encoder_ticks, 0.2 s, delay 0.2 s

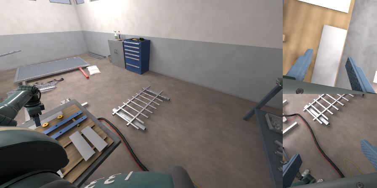R joints -8 55 51 123 -81 100 -19, 348 -391 289, 53 48 -70, 64 -77 -5, 110. L joints 26 70 -13 36 -129 92 116, 244 765 44, -31 9 -95, 32 95 -1, 62. Torso joints 459. Base. Camera 111 28 540, 75 26 -61, 32 -95 0
1962,2673,2628,3442,1122,3184,1831,110,2340,2842,1905,2456,580,3097,3364,62,459,0,0,2048

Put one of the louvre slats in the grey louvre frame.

1962,2673,2628,3443,1122,3184,1831,110,2313,2835,1910,2439,593,3064,3350,22,459,0,0,2048
